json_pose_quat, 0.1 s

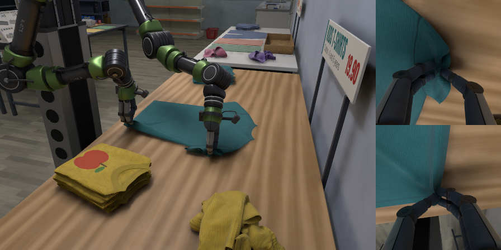R 241 -131 42, 0 -9 -100, -1 -100 9, 0, tips 0 -7 144, 12 4 146, -12 4 145. L 574 -207 18, 0 0 -100, 8 -100 0, 11, tips 0 14 145, 12 -15 146, -12 -13 146. Base. Camera 716 -988 504, -24 86 -45, 96 28 0
{"right": {"position": [0.241, -0.131, 0.042], "rotation": [0.043, 0.999, -0.004, 0.001], "gripper": 0.000, "thumb": [0.000, -0.007, 0.144], "index": [0.012, 0.004, 0.146], "middle": [-0.012, 0.004, 0.145]}, "left": {"position": [0.574, -0.207, 0.018], "rotation": [0.002, 0.999, 0.038, 0.000], "gripper": 0.011, "thumb": [0.000, 0.014, 0.145], "index": [0.012, -0.015, 0.146], "middle": [-0.012, -0.013, 0.146]}, "base": [0.000, 0.000, 0.000]}

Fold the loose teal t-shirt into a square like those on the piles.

{"right": {"position": [0.241, -0.131, 0.041], "thumb": [0.000, 0.023, 0.124], "index": [0.012, -0.020, 0.132], "middle": [-0.012, -0.020, 0.131]}, "left": {"position": [0.573, -0.200, 0.014], "rotation": [-0.001, 0.999, 0.039, -0.002], "gripper": 0.003, "thumb": [0.000, 0.009, 0.145], "index": [0.012, -0.011, 0.146], "middle": [-0.012, -0.009, 0.146]}}
